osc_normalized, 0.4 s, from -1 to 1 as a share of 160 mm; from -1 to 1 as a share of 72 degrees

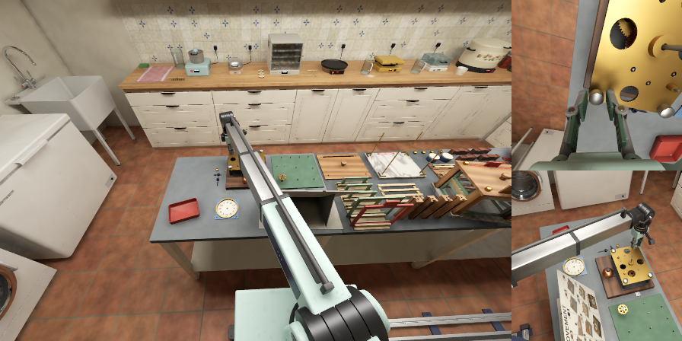R 929 283 109, 0 0 -100, -96 -27 0, 31. Base. Head -2 48. Camera 34 167 900, 67 -3 -74, -4 -100 0

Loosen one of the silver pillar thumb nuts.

[0.000, 0.000, 0.000, 0.000, -0.001, -0.711, 0.34, 0.000, 0.000, 0.000, 0.000, 0.000]
